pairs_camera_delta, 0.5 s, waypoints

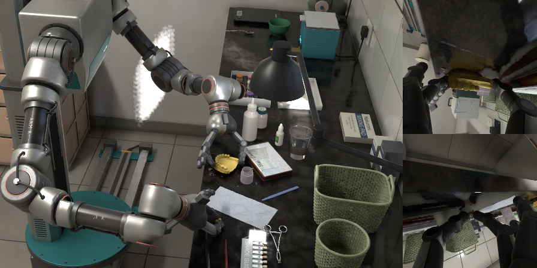R 41 227 1418, 61 31 73, -39 -69 62, 6, tips 0 -11 144, 23 79 144, 0 12 147, -23 80 144. L 75 80 1627, 13 96 -26, 97 -6 25, 70, tips 0 46 145, 23 -78 145, 0 -42 147, -23 -78 145. Camera 1000, 4 -83 -56

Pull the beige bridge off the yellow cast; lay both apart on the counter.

R: position x=+0 y=+0 z=+0 grip=+10 thumb thumb_x=+0 thumb_y=-8 thumb_z=+0 index index_x=+0 index_y=+5 index_z=-2 middle middle_x=+0 middle_y=+6 middle_z=+0 ring ring_x=+0 ring_y=+4 ring_z=-2 | L: position x=+0 y=+0 z=+0 grip=+11 thumb thumb_x=+0 thumb_y=+9 thumb_z=+1 index index_x=+0 index_y=-5 index_z=-3 middle middle_x=+0 middle_y=-9 middle_z=+0 ring ring_x=+0 ring_y=-5 ring_z=-3
